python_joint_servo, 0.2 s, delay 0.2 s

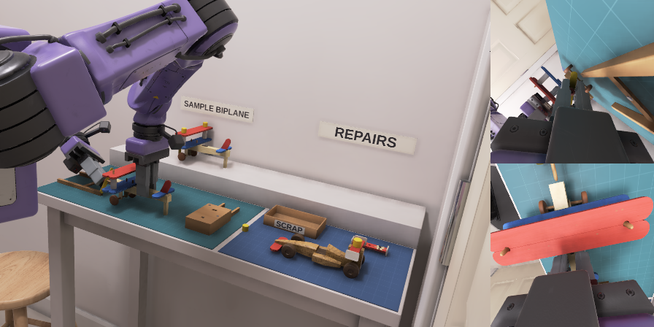R joints 116 0 54 90 -41 -68 -15, 448 52 47, 0 0 -100, 96 29 0, 15. L joints 121 62 18 111 27 -54 101, 407 179 38, 1 -92 -38, 77 25 -59, 10. Torso joints 695. Base. Camera -89 -726 409, 71 64 -29, 69 -72 10
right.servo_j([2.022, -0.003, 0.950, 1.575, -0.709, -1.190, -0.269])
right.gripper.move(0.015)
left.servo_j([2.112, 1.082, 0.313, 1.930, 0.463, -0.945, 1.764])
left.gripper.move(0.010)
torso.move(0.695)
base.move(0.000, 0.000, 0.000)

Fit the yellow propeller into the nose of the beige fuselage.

right.gripper.move(0.000)
left.servo_j([2.047, 1.034, 0.385, 1.933, 0.499, -0.889, 1.724])
left.gripper.move(0.000)
